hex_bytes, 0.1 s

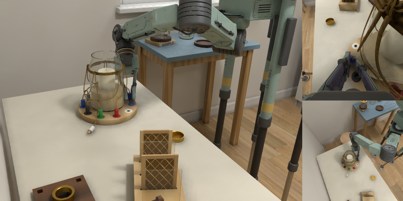R -67 474 1001, 12 71 -69, -99 2 -16, 12. Base. Camera 522, 1 44 90, 100 -2 0

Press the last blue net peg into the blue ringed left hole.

7FC7F27FD800800800F1A800800800
